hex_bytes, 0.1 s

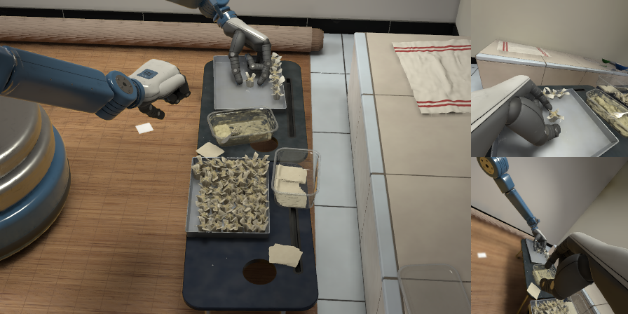R -166 1097 1497, 20 91 37, 44 -42 79, 12, tips 21 42 177, 27 89 178, 5 62 106, -14 57 94, -30 56 84. L 52 1280 1879, -5 66 -75, -100 0 7, 23, tips 22 -35 177, 22 -97 179, 8 -62 105, -14 -57 94, -29 -55 84. Camera 1525, 0 64 76, 100 -1 0

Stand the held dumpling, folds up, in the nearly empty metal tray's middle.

800800800800800800E8B8008008008107FF80C800800800800800800800800800800800800800800800CA17FF80F800800800800800800800800800800800800800
